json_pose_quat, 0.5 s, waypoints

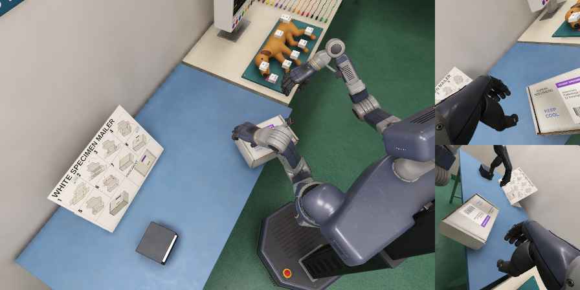R 544 -118 997, 4 15 -99, 15 98 15, 45, tips 15 17 124, 21 77 125, 4 77 125, -13 77 121, -28 79 109. L 441 193 1002, 10 0 -100, -98 -19 -10, 45, tips 15 -17 124, 21 -77 126, 4 -77 125, -13 -77 122, -27 -79 109. Base. Camera 44 566 1923, 42 -25 -88, -51 -86 0
{"right": {"position": [0.544, -0.118, 0.997], "rotation": [0.016, 0.077, 0.994, 0.076], "gripper": 0.045, "thumb": [0.015, 0.017, 0.124], "index": [0.021, 0.077, 0.125], "middle": [0.004, 0.077, 0.125], "ring": [-0.013, 0.077, 0.121], "little": [-0.028, 0.079, 0.109]}, "left": {"position": [0.441, 0.193, 1.002], "rotation": [0.031, -0.771, 0.635, -0.037], "gripper": 0.045, "thumb": [0.015, -0.017, 0.124], "index": [0.021, -0.077, 0.126], "middle": [0.004, -0.077, 0.125], "ring": [-0.013, -0.077, 0.122], "little": [-0.027, -0.079, 0.109]}, "base": [0.000, 0.000, 0.000]}

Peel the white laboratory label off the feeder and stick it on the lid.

{"right": {"position": [0.530, -0.063, 0.977], "rotation": [0.011, 0.118, 0.992, 0.053], "gripper": 0.032, "thumb": [0.015, 0.024, 0.124], "index": [0.021, 0.069, 0.125], "middle": [0.004, 0.070, 0.125], "ring": [-0.013, 0.069, 0.121], "little": [-0.028, 0.072, 0.109]}, "left": {"position": [0.420, 0.159, 0.952], "rotation": [0.071, -0.677, 0.727, -0.091], "gripper": 0.076, "thumb": [0.015, -0.001, 0.124], "index": [0.021, -0.093, 0.126], "middle": [0.004, -0.093, 0.125], "ring": [-0.013, -0.093, 0.122], "little": [-0.027, -0.092, 0.108]}}
